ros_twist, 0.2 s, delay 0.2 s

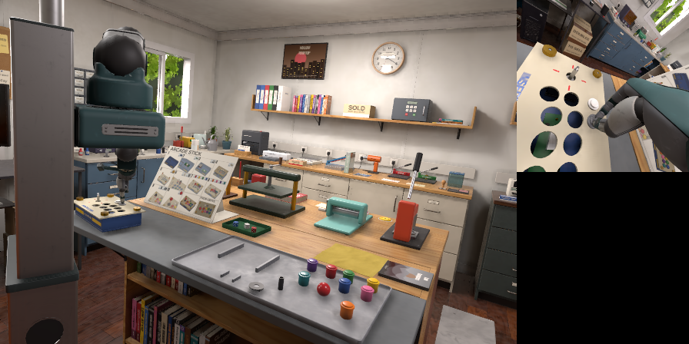R 197 508 82, 0 1 -100, 29 96 0, 0, tips 15 40 123, 17 51 123, 6 44 67. Base. Camera -138 -836 452, 58 80 -16, 82 -57 9

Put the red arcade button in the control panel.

twist: {linear: {x: 0.091, y: -0.166, z: 0.055}, angular: {x: -0.01, y: 0.01, z: -0.28}}
gripper: {position: 0.025}
thumb: {thumb_x: 0.000, thumb_y: -0.073, thumb_z: 0.003}
index: {index_x: -0.003, index_y: 0.074, index_z: 0.003}
middle: {middle_x: 0.000, middle_y: -0.007, middle_z: 0.014}
cmd_vel: {linear: {x: 0.000, y: 0.000}, angular: {z: 0.00}}
